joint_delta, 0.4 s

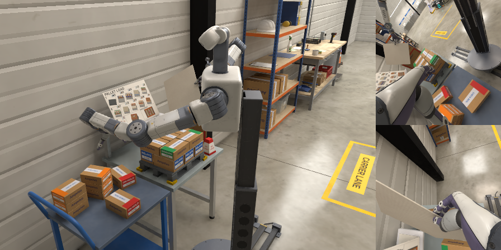R joints 45 121 -93 83 119 -16 112, 233 -843 513, 85 -14 -52, -48 -63 -62, 0, tips 14 39 124, 25 50 125, 4 52 124, -10 43 56, -22 42 50. L joints 67 11 -57 48 -88 98 74, 606 57 430, 10 -8 -99, 72 70 2, 96, tips 15 28 114, 21 -121 114, 4 -122 115, -13 -122 112, -28 -118 91. Torso joints 936. Base. Camera 39 1450 1202, 10 -91 -41, -99 -11 -1

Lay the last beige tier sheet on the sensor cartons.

R281562492755586754702500t504532484i494482490m501486492r500500500l500500500 L500499500500500500501500t500499500i500500500m500500500r500500500l500500500 B500500500
